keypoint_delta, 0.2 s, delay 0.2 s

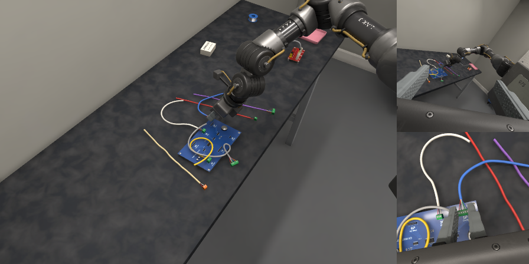R 83 779 783, -40 88 27, 56 0 83, 17. L 136 365 31, -2 7 100, 95 -31 4, 110. Camera 832, 3 74 67, 100 -4 0

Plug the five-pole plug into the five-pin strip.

R500509500510500514490501486 L500500499500500501500500501
